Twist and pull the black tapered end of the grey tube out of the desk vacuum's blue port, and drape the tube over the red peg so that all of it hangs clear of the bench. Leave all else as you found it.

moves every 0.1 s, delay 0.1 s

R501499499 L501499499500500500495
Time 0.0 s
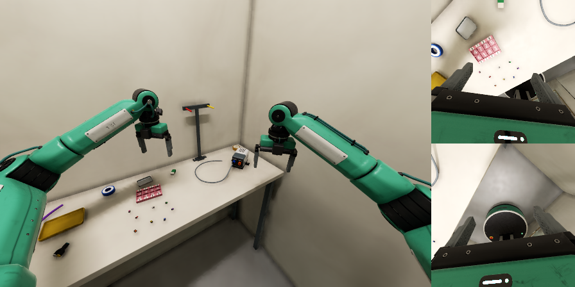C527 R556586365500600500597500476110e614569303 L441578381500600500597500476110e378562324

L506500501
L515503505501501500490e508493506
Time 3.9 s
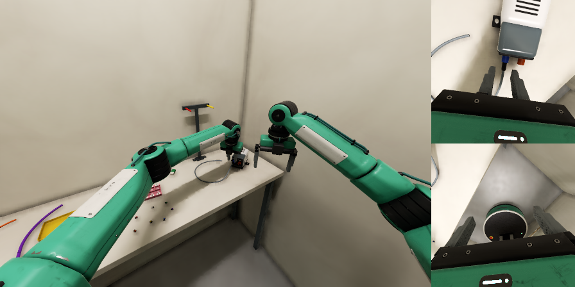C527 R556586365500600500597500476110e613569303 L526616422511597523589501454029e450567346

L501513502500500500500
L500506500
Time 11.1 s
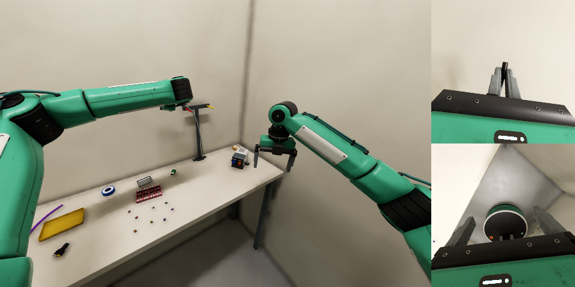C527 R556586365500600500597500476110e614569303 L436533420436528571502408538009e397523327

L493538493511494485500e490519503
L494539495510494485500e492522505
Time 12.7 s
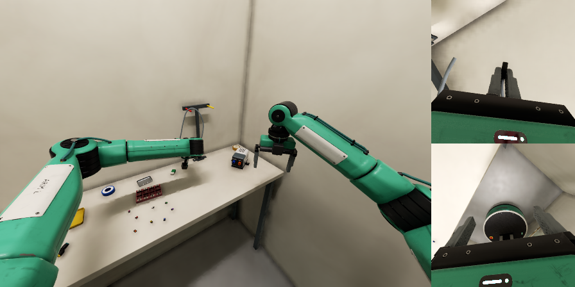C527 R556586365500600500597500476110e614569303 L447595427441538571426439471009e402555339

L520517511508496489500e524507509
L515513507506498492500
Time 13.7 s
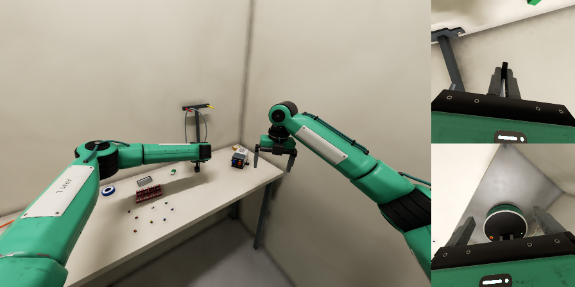C527 R556586365500600500597500476110e614569303 L457605433443540572419458459009e412559343

hold
hold
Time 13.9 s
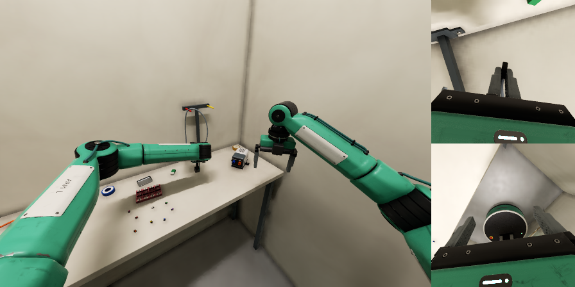C527 R556586365500600500597500476110e614569303 L457605433443540572419458459009e412559343

hold
hold
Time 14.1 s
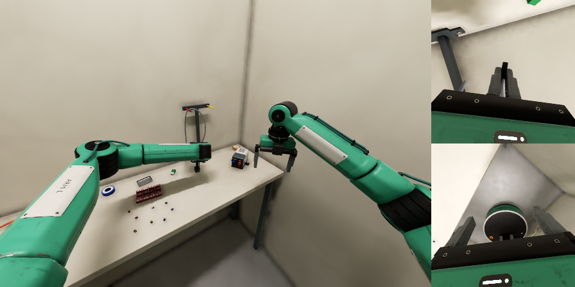C527 R556586365500600500597500476110e614569303 L457605433443540572419458459009e412559343

hold
hold
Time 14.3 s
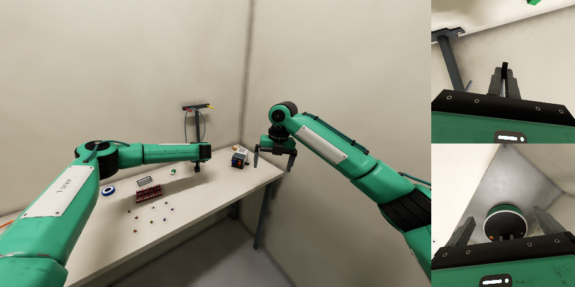C527 R556586365500600500597500476110e614569303 L457605433443540572419458459009e412559343

hold
hold
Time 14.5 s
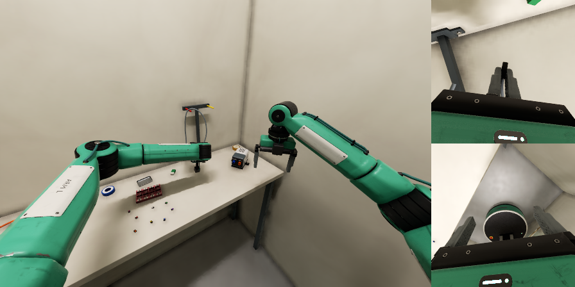C527 R556586365500600500597500476110e614569303 L457605433443540572419458459009e412559343

hold
hold
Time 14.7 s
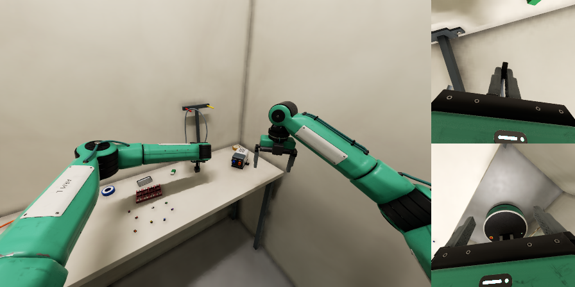C527 R556586365500600500597500476110e614569303 L457605433443540572419458459009e412559343

hold
hold
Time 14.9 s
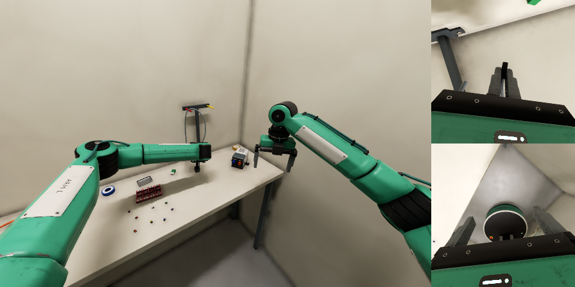C527 R556586365500600500597500476110e614569303 L457605433443540572419458459009e412559343

hold
hold
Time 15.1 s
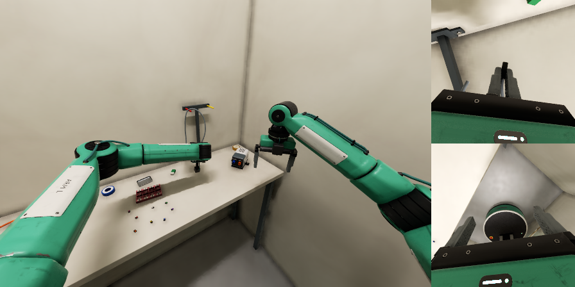C527 R556586365500600500597500476110e614569303 L457605433443540572419458459009e412559343

hold
hold
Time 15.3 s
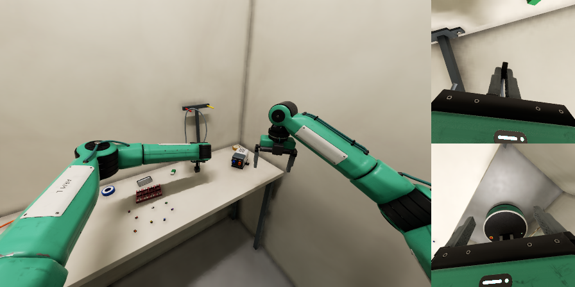C527 R556586365500600500597500476110e614569303 L457605433443540572419458459009e412559343

hold
hold
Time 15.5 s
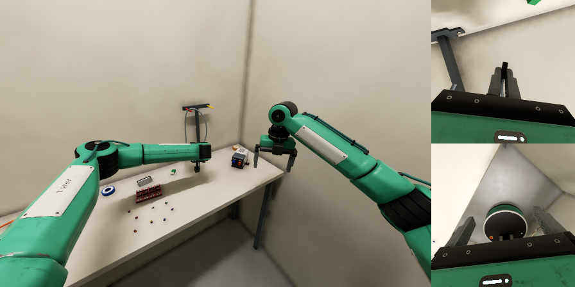C527 R556586365500600500597500476110e614569303 L457605433443540572419458459009e412559343

hold
hold
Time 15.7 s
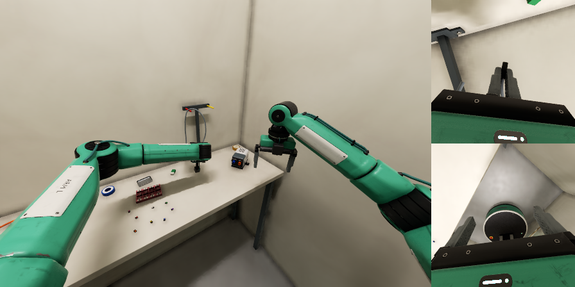C527 R556586365500600500597500476110e614569303 L457605433443540572419458459009e412559343

L501499499500500500533
hold
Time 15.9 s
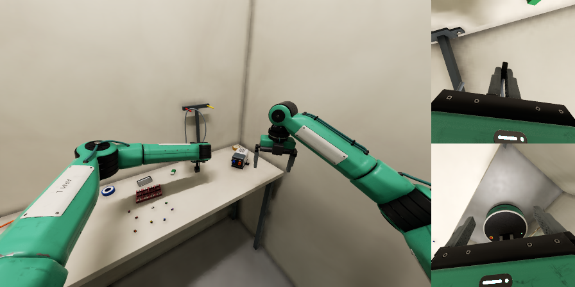C527 R556586365500600500597500476110e614569303 L457605433443540572419458459009e412559343

hold
hold
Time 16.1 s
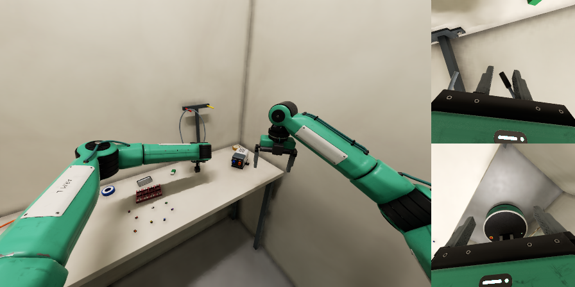C527 R556586365500600500597500476110e614569303 L457605433443540572419458459042e413559343

L500498498
L502497495
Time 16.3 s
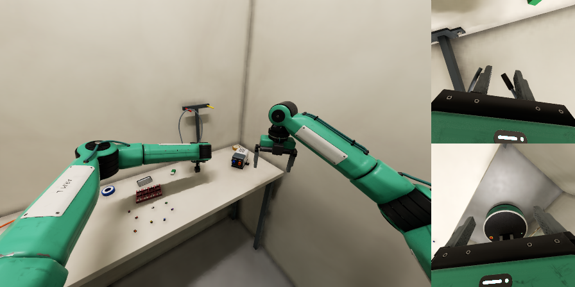C527 R556586365500600500597500476110e614569303 L457605433443540572419458459042e413559343

L505495491
L511493485e505493501
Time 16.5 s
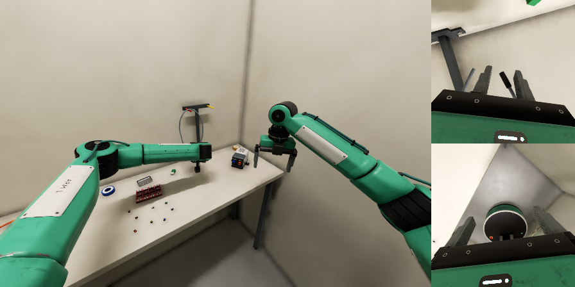C527 R556586365500600500597500476110e614569303 L457604432443540572419458459042e412559343

L515491479500500500522e508484501
L519488473e511478501
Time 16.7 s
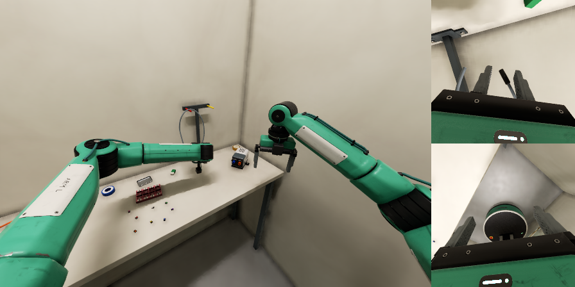C527 R556586365500600500597500476110e614569303 L460603428443540572419458459042e413558343

L522487469500500500540e513478501
L522487469500500500532e513482501
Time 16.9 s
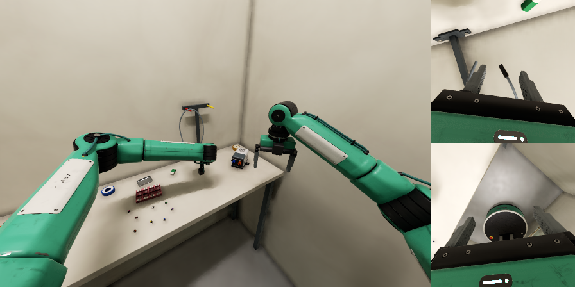C527 R556586365500600499597500476110e614569303 L464600422443540572419458459073e414553343

L519489472500500500528e515482501
L515491477e513483500
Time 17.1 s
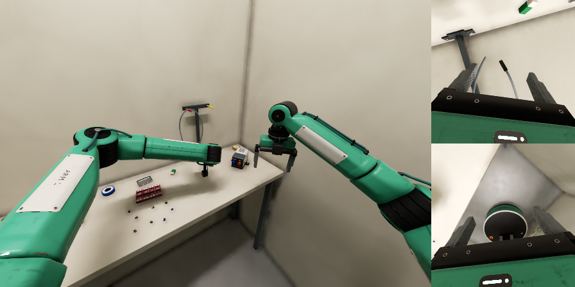C527 R556586365500600500597500476110e613569303 L468598416444540573419458459104e416548343

L511492483
L507496490
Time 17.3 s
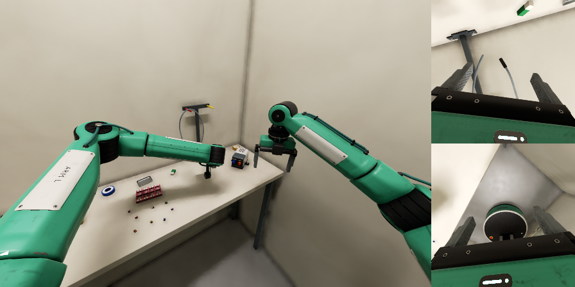C527 R556586365500600500597500476110e613569303 L471596412444539573419459459109e419544342

L503498495
hold
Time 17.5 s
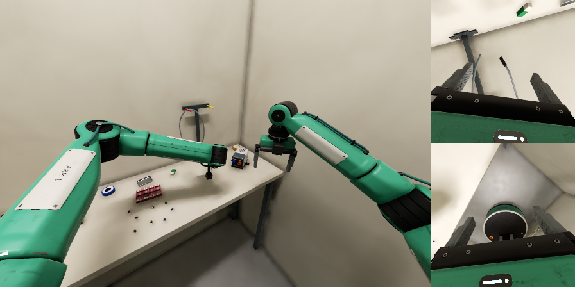C527 R556586365500600500597500476110e613569303 L472596410444540573419459459109e420543343

L499499499
hold
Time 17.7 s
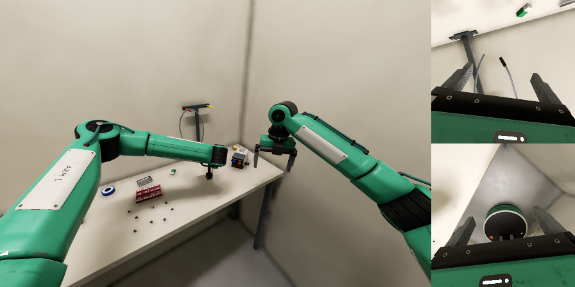C527 R556586365500600500597500476110e613569303 L473596410444540572419458459109e420543342

hold
hold
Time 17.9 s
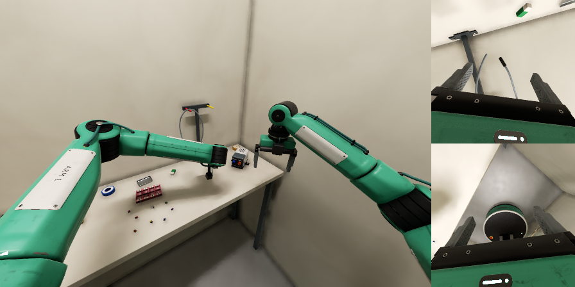C527 R556586365500600500597500476110e613569303 L473596410444540572419458459109e420543342

hold
hold
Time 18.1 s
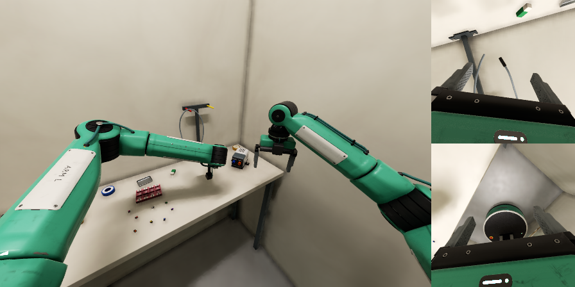C527 R556586365500600500597500476110e613569303 L473596410444540572419458459109e420543342

hold
hold
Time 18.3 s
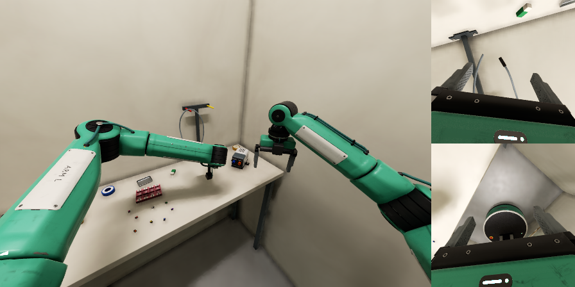C527 R556586365500600500597500476110e613569303 L473596410444540572419458459109e420543342

hold
hold
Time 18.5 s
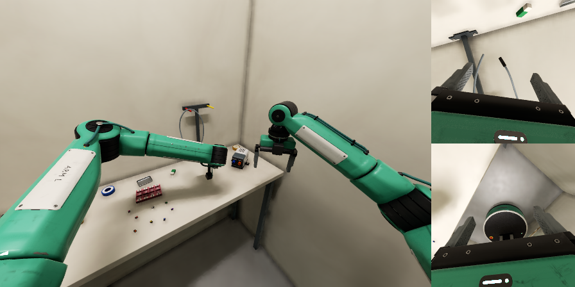C527 R556586365500600500597500476110e613569303 L473596410444540572419458459109e420543342

hold
hold
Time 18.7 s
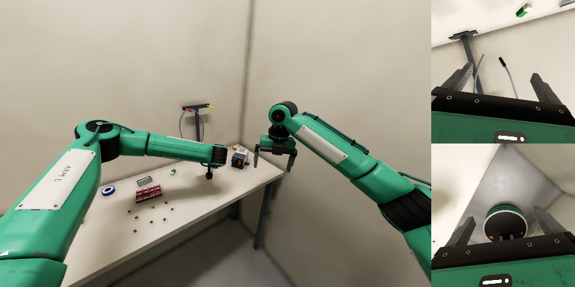C527 R556586365500600500597500476110e613569303 L472596410444540572419458459109e420543342

hold
hold
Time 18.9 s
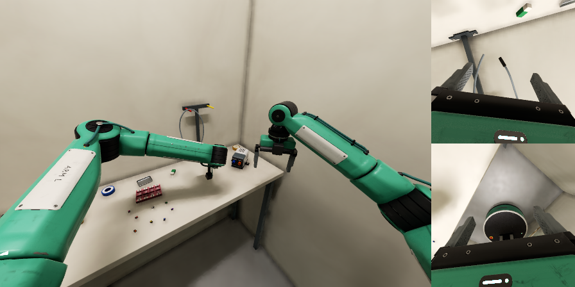C527 R556586365500600500597500476110e613569303 L472596410444540572419458459109e420543342

hold
hold
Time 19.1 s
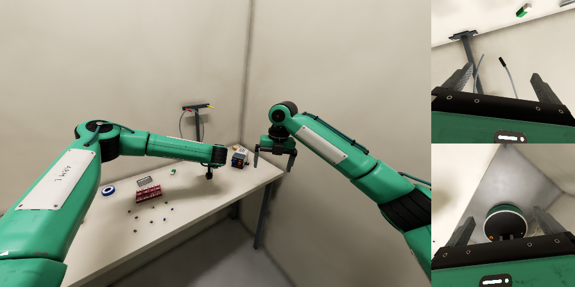C527 R556586365500600500597500476110e613569303 L472596410444540572419458459109e420543342

done
